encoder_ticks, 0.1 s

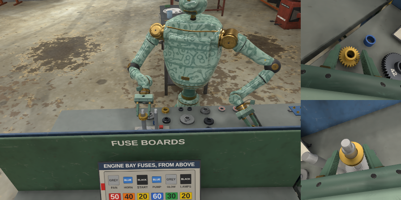R joints 32 30 -44 104 32 -64 -126, 565 -135 187, 78 26 -57, 29 -96 -3, 55. L joints -4 67 -57 113 14 -102 -14, 259 492 32, 44 68 -58, 84 -53 1, 48. Torso joints 455. Base. Camera 1419 330 1018, -72 -35 -60, -40 92 -5
2409,2393,1548,3235,2407,1315,610,55,2004,2806,1402,3330,2203,892,1884,48,455,0,0,2048

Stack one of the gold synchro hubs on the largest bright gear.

2374,2377,1532,3166,2328,1416,592,45,2003,2808,1402,3331,2203,894,1885,48,455,0,0,2048
